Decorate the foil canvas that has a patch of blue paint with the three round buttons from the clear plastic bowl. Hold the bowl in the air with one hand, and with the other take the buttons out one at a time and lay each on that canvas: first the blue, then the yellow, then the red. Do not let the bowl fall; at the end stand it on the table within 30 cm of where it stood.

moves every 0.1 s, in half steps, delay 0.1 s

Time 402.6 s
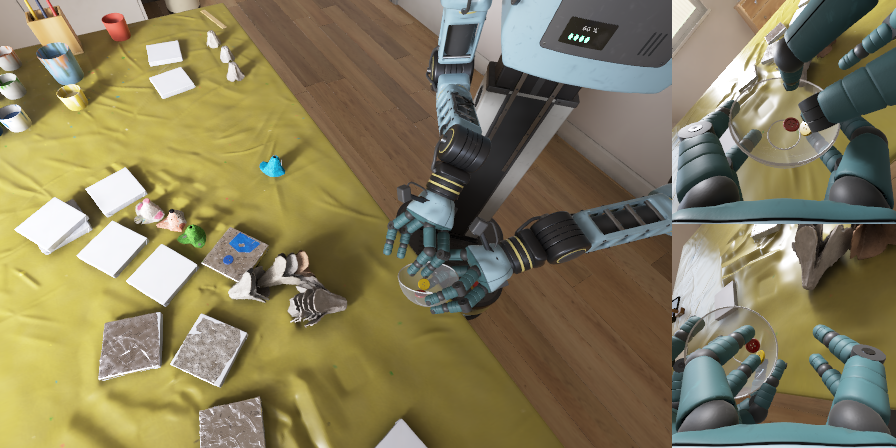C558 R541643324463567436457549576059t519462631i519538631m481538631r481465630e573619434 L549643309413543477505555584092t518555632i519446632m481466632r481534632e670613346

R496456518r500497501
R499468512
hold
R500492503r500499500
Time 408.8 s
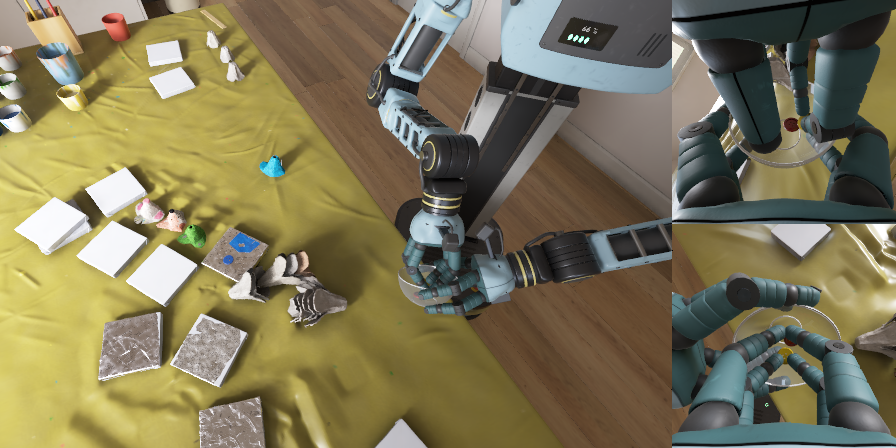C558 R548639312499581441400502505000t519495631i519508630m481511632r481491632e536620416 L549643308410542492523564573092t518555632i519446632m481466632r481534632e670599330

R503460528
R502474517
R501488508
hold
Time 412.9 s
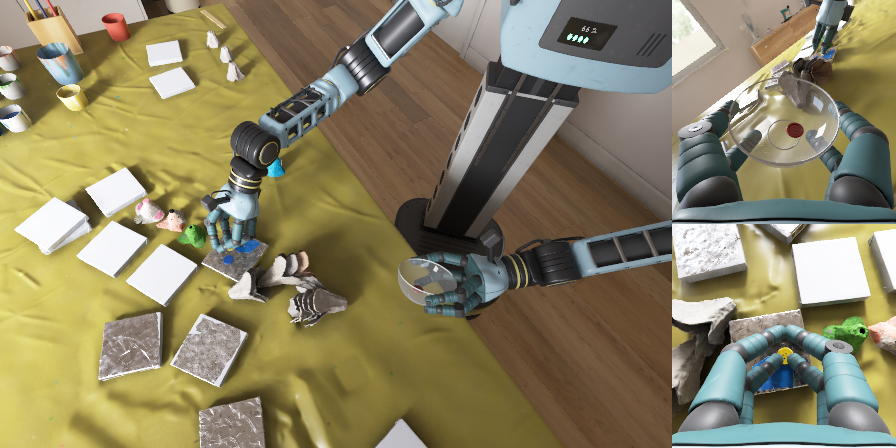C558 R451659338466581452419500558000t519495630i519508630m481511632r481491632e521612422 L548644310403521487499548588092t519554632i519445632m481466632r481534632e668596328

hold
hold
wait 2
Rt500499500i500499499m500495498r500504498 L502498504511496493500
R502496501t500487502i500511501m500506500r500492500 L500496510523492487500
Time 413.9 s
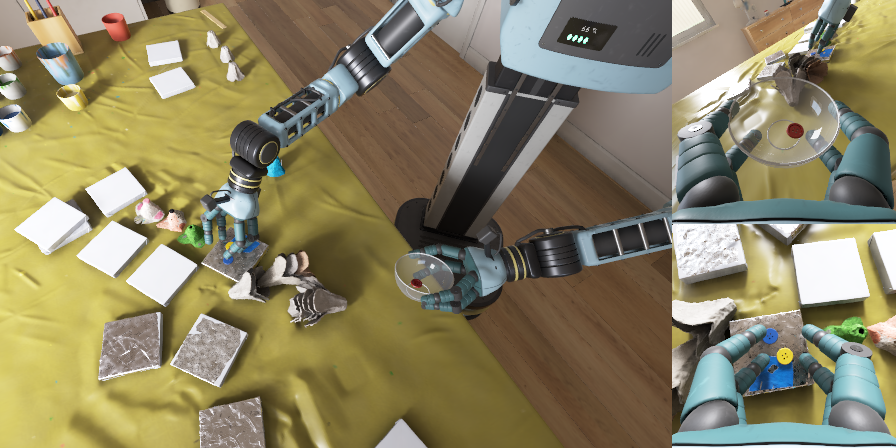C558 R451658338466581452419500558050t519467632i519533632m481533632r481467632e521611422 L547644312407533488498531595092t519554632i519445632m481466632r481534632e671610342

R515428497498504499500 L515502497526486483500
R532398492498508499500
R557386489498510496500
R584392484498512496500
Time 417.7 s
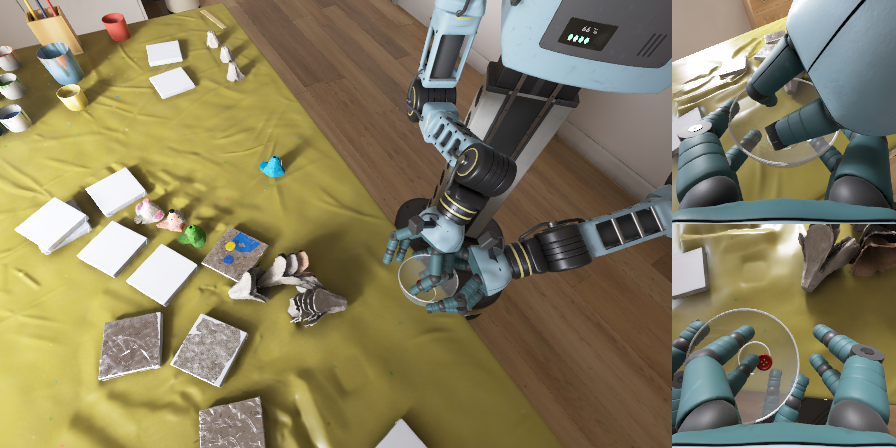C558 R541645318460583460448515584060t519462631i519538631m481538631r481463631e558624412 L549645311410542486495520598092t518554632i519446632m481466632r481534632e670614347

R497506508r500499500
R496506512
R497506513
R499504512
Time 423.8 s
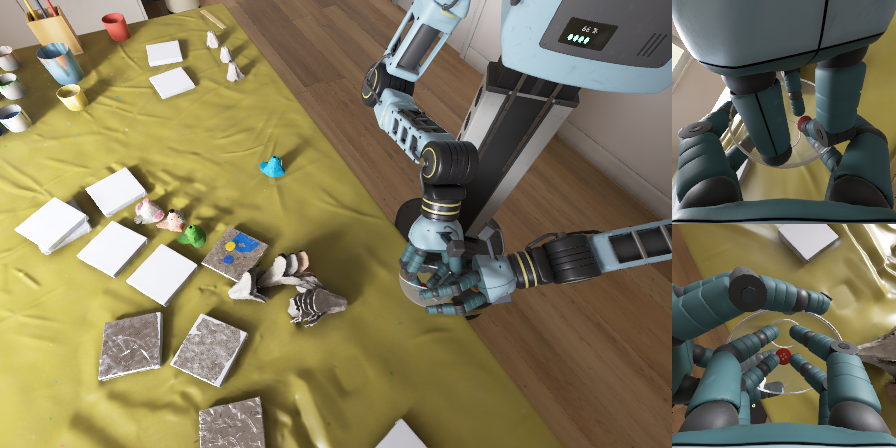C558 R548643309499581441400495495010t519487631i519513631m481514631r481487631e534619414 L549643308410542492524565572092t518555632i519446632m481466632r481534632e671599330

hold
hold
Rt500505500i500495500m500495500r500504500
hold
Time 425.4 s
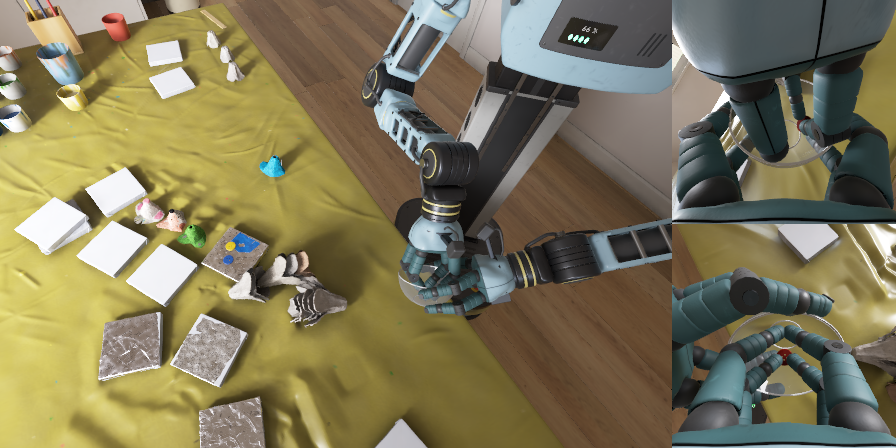C558 R548643309499581441400495496000t519494630i519507630m481511631r481490631e534619414 L549643308410542492524565572092t518555632i519446632m481466632r481534632e670599330

R504474521t500502499i500496498
R502460530t500500499i500498499m500494497r500505498
R503450535
R502448537m500494498
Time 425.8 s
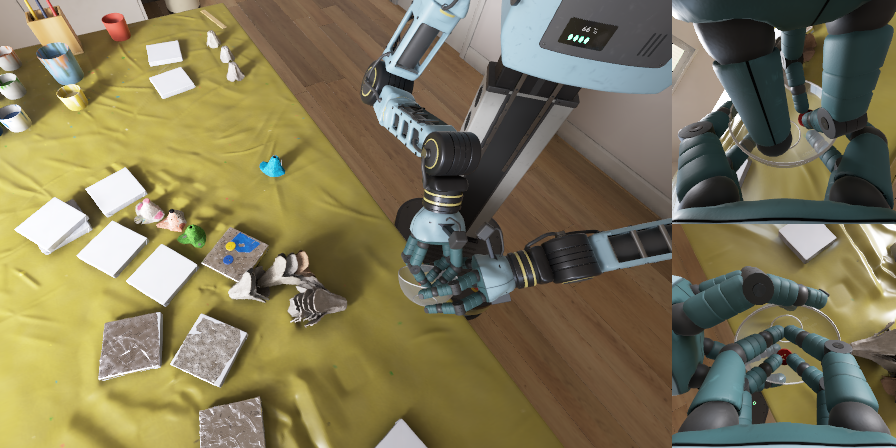C558 R548638313498581441400495496000t519493630i519507630m481510631r481490631e533619416 L549643308410542492524565572092t518555632i519446632m481466632r481534632e670599330

R503460528r500505498
R502476520t500501500
hold
hold
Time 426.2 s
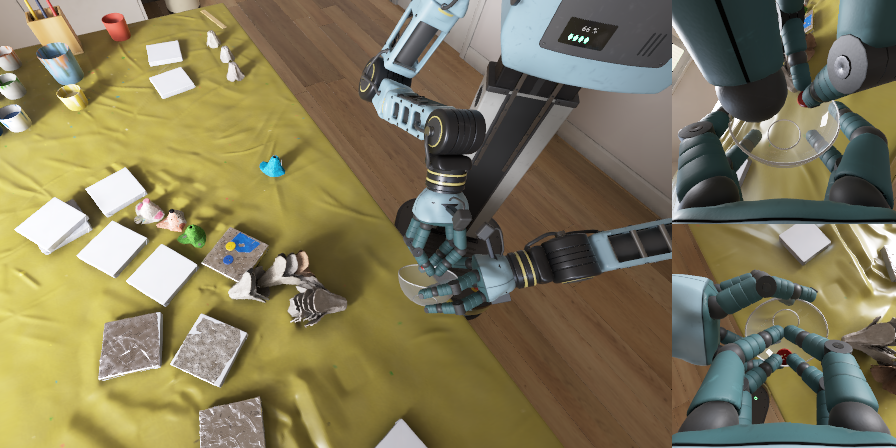C558 R548633317499581441400495496000t519493630i519507630m481510631r481490631e532618418 L549643308410542492524565572092t518555632i519446632m481466632r481534632e670599330

Rt500502499i500497499
R502498501
hold
Rt500502500
R498496503
R475486516500506500500
R447476529500512500500
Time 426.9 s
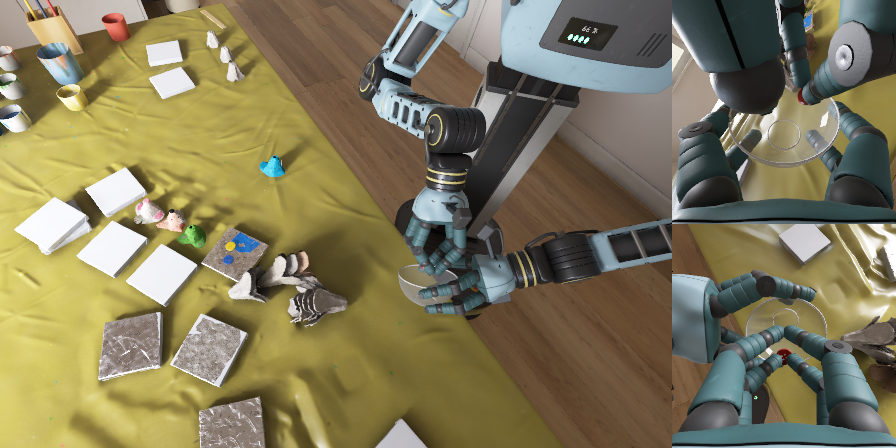C558 R548633317498581441400495496000t519494630i519507630m481510631r481490631e532618418 L549643308410542492524565572092t518555632i519446632m481466632r481534632e670599330

R414480535500522500500
R390492533498530499500e479484540
R375502526498534499500
R369508524498534499500 L502498501502498501500
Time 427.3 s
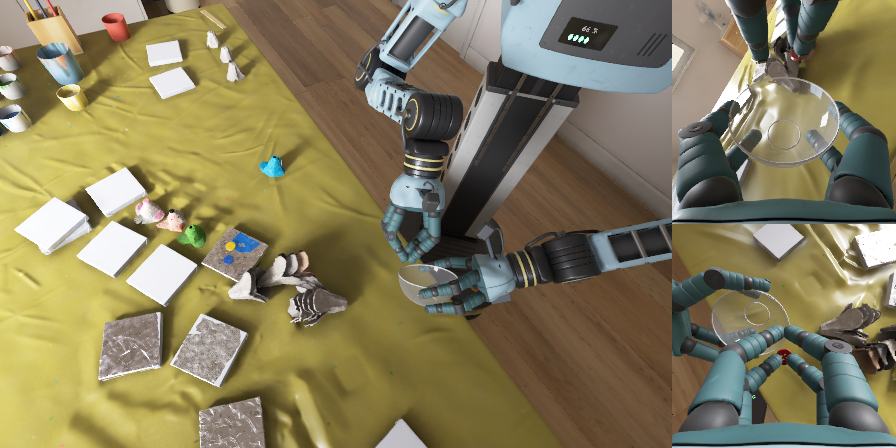C558 R530631322490581442401496512000t519494630i519507630m481510631r481490631e529616424 L549643308410542492524565572092t518555632i519446632m481466632r481534632e670599330

R366510522498532499500 L502500504512494501500
R365512523500530500500 L503502505523488503500
R365510523500528500500 L504502508530482503500
R365512523500528500500e482488506 L504502511535480504500
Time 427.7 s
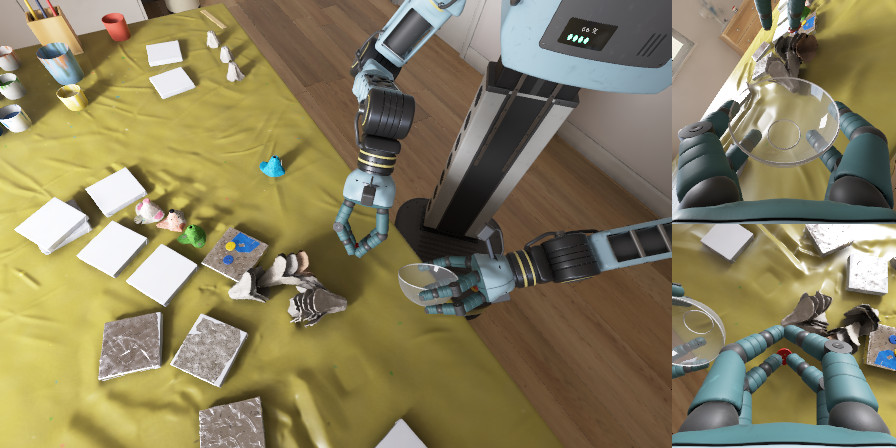C558 R508633325482581444404498527000t519494630i519507630m481510631r481490631e528614428 L549643309410542491518556581092t518555632i519446632m481466632r481534632e671601332

R366510522498528499500e479488501 L504502511536478506500
R363512522500530500500e478488496 L503502510536478506500
R364512521498532499500e479490488 L504504508536478506500
R366516522500532500500 L504504508536478506500
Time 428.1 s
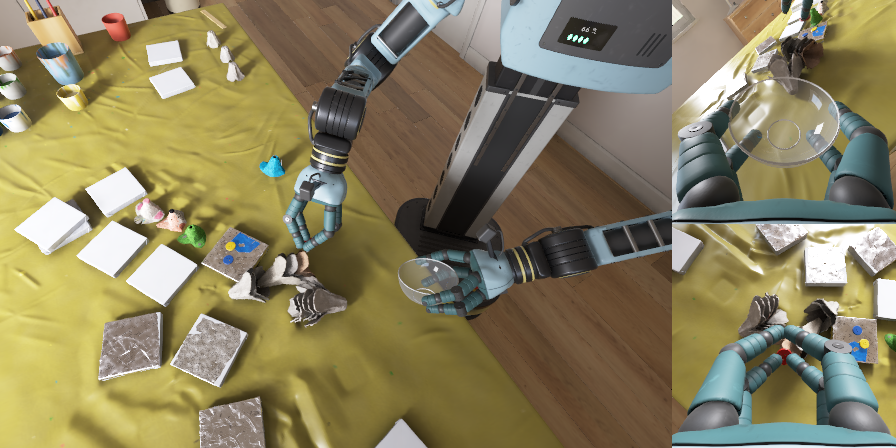C558 R490635328476581446408499540000t519494630i519507630m481510631r481490631e524613428 L549643310410541489508542590092t518554632i519446632m481466632r481534632e671607337

R367522523500532500500 L505504509536478506500
R372530521500528500500 L504502508536478506500
R386554520500522500500
R402574517500518500500 L502500504
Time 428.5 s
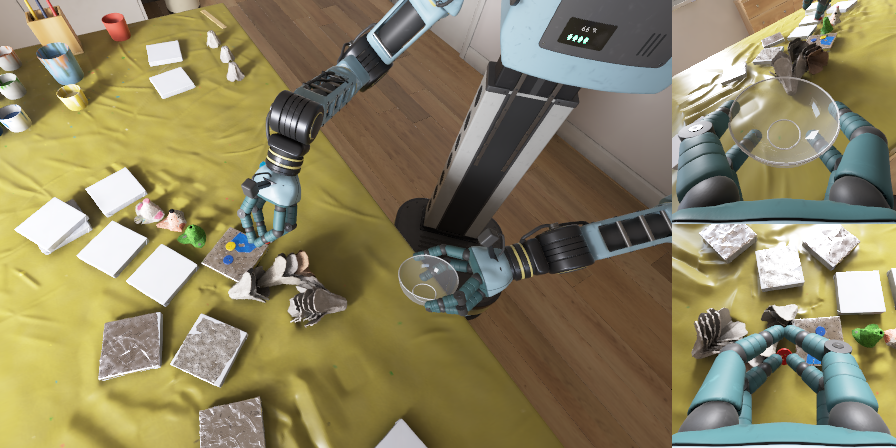C558 R469640331469581451415500553000t519494630i519507630m481510631r481490631e521611424 L549644311410541487497524597092t518555632i519446632m481466632r481534632e671611342

R429580516499512502500 L503500502506496502500
R453570511499508502500
R474550507499506502500
R486530505 L503498502500500500500
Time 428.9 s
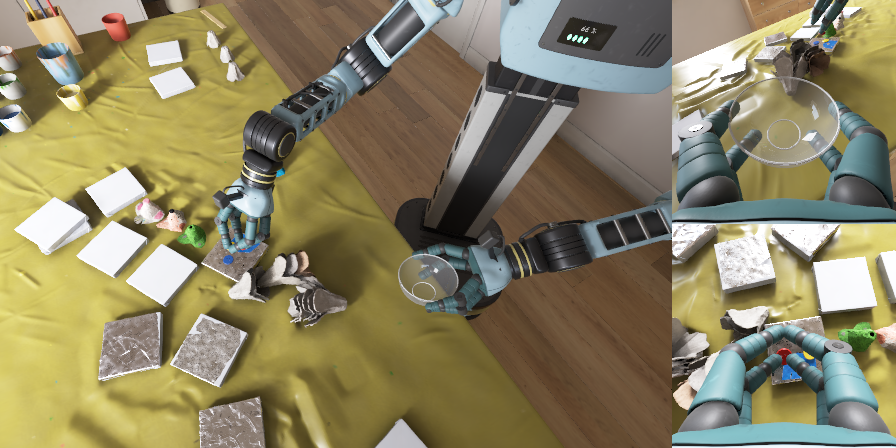C558 R459652333466581452418500558000t519494630i519507630m481510631r481490631e522612422 L549644311410541487495521598092t518555632i519446632m481466632r481534632e671612343

hold
R499506502 L502498501
hold
hold
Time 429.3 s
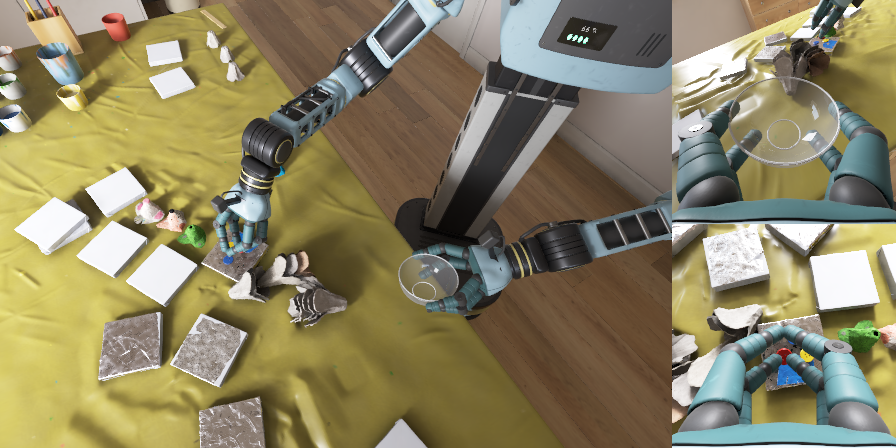C558 R458653333466581452419500558000t519494630i519507630m481510631r481490631e522612422 L549644311410541487495521598092t518555632i519446632m481466632r481534632e671612343

hold
R503510500
R504522501
R504530501
R504530501
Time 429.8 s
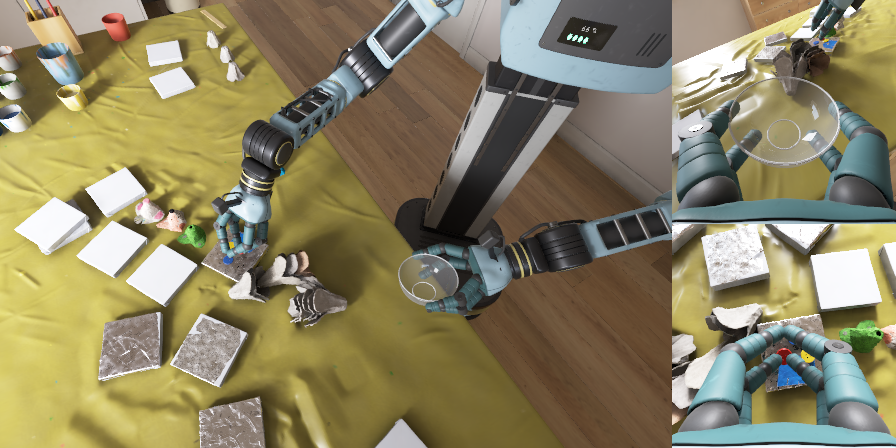C558 R458655333466581452419500558000t519494630i519507630m481510631r481490631e522613421 L549644311410541487495521598092t518555632i519446632m481466632r481534632e671612343

R504522501
R504516501
hold
hold
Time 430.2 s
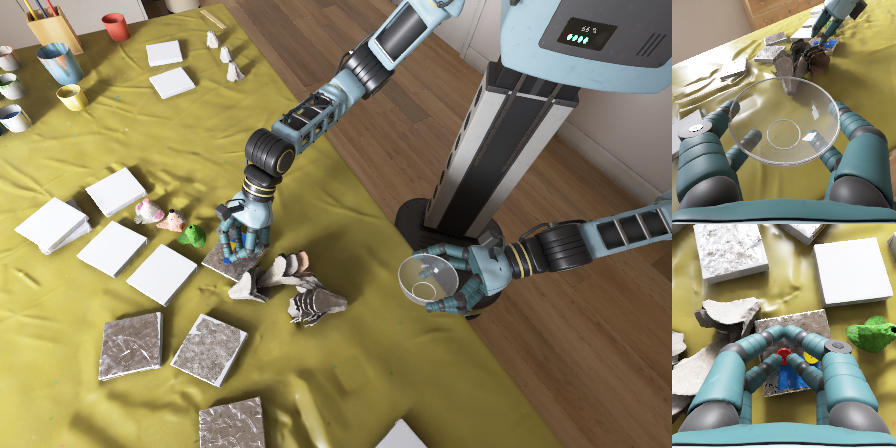C558 R458659333466581452419500558000t519494630i519507630m481510631r481490631e523613421 L549644311410541487495521598092t518555632i519446632m481466632r481534632e671612343

hold
R502500501
Rt500499500i500499500m500496499r500503499
R502498501t500491501i500508501m500505500r500494500
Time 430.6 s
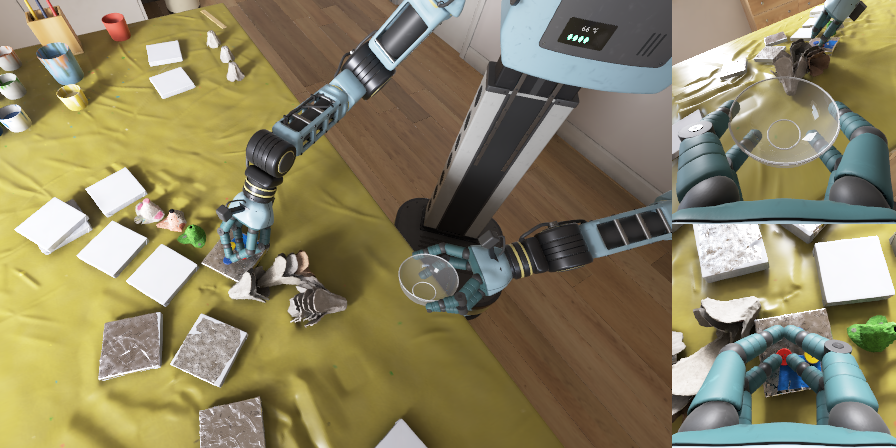C558 R459659333466581452419500558000t519494630i519507630m481510631r481490631e523613421 L549644311410541487495521598092t518555632i519446632m481466632r481534632e671612343

R502496501t500482501i500517501m500515500r500485500e493494502
R502492501t500481501i500520501m500518500r500482501
R502482501t500486500i500515500m500518500r500486500 L495496481506496502500
R502470501m500509500 L484496442513486505500
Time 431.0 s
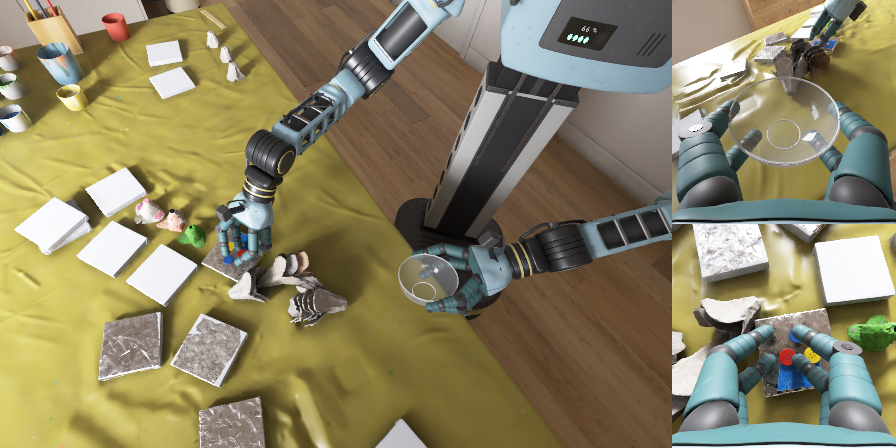C558 R459659333466581452419500558030t519476632i519522631m481523631r481477631e523613421 L549644311410541487495521598092t518555632i519446632m481466632r481534632e671611343

R505442507m500503500 L473494405522476507500
R512410514r500499500 L464494380528470509500
R522384527 L466492382528470509500
R530370539 L474492401524474509500
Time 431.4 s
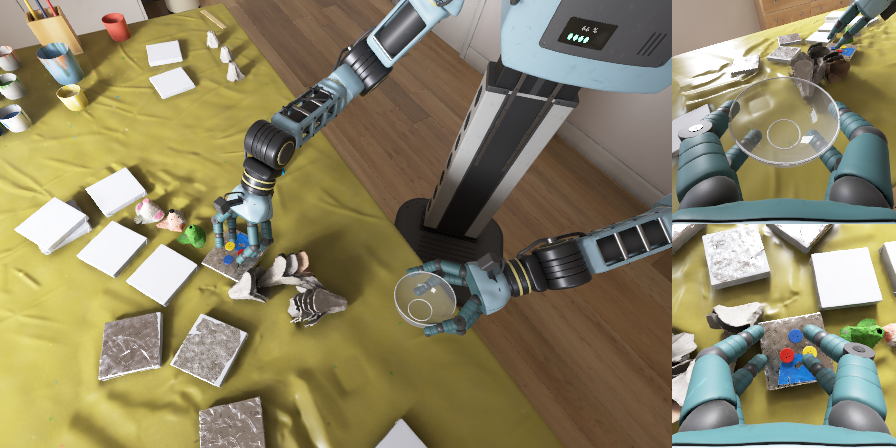C558 R459650334465581452419500558040t519472631i519528631m481529631r481472631e521611424 L545644297410540481484510598092t518554632i519446632m481466632r481534632e661606338

R539368551 L483492431515482507500
R547370560e494484546 L492494461
R552376566 L498498483503494502500
R554378570 L501498493
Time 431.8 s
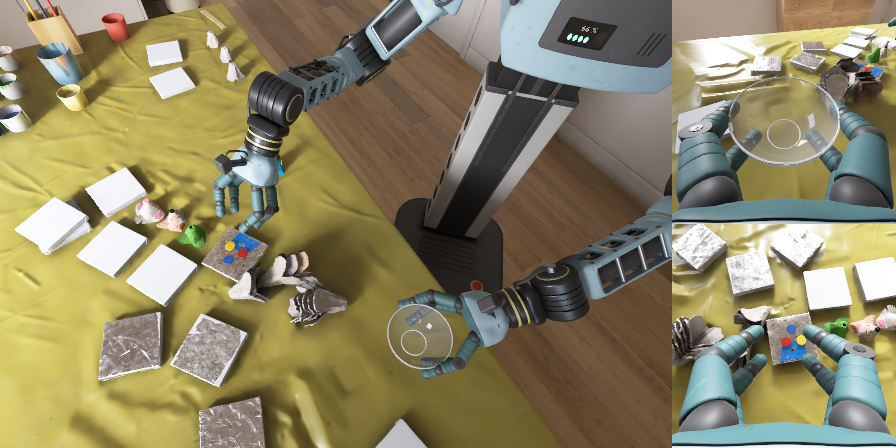C558 R465630342465581452419500559040t519472631i519528631m481528631r481472631e521609431 L542643286411538476475500597092t518554632i519446632m481466632r481534632e655603337

R551392565
R542412556
R532438540
hold
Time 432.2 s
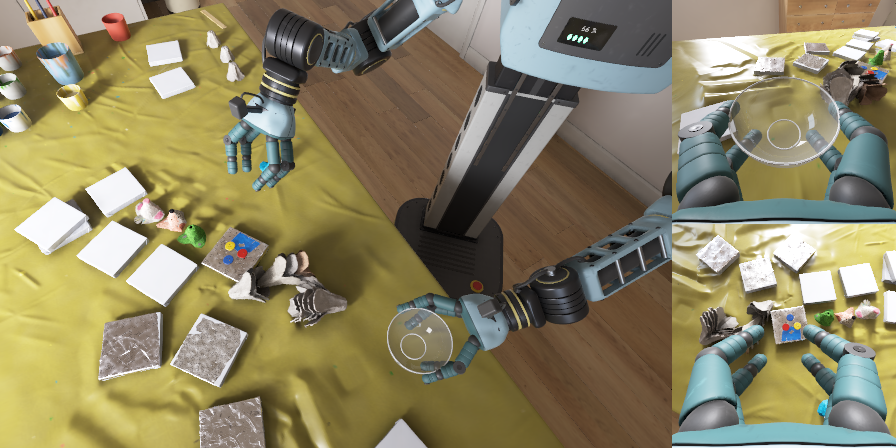C558 R472614351465581452419500559040t519472631i519528631m481528631r481472631e522608436 L541643286411538476474500596092t518554632i519446632m481466632r481534632e655603337

hold
hold
hold
hold
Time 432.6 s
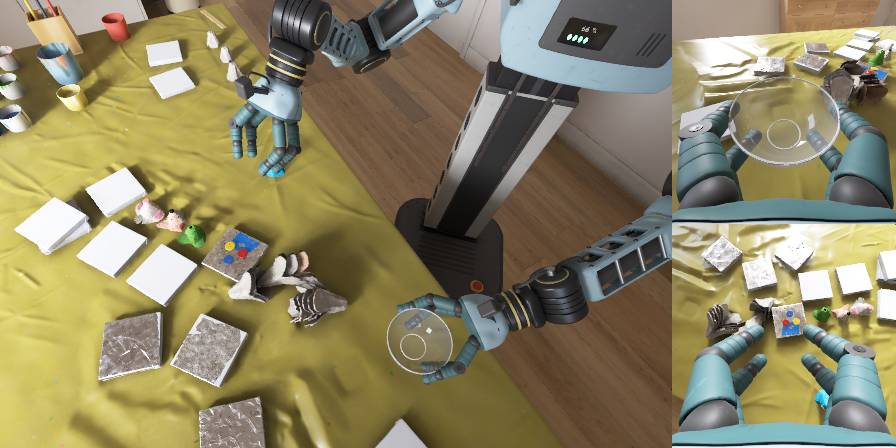C558 R473611353466581452419500558040t519472631i519528631m481528631r481472631e522608436 L541643286411538475474500596092t518554632i519446632m481466632r481534632e655603337

hold
hold
R503496502
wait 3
L503500502
R503508500e496506502 L503508502e498510503
R503524500e496522502 L503524502e498528503
